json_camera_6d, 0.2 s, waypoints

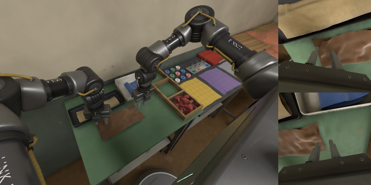R 12 66 701, -8 70 71, 81 -37 45, 28. L -193 151 640, -5 68 73, 99 -4 11, 37. Base. Camera 615, 5 -67 -74
{"right": {"position": [0.012, 0.066, 0.701], "rotation": [-0.578, -0.615, 0.535, 0.812, -0.369, 0.452], "gripper": 0.028}, "left": {"position": [-0.193, 0.151, 0.640], "rotation": [-0.100, -0.735, 0.671, 0.994, -0.038, 0.107], "gripper": 0.037}, "base": [0.000, 0.000, 0.000]}

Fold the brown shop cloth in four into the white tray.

{"right": {"position": [0.012, 0.067, 0.701], "rotation": [-0.578, -0.615, 0.535, 0.812, -0.370, 0.452], "gripper": 0.028}, "left": {"position": [-0.195, 0.154, 0.628], "rotation": [-0.218, -0.724, 0.655, 0.975, -0.125, 0.186], "gripper": 0.034}, "base": [0.000, 0.000, 0.000]}
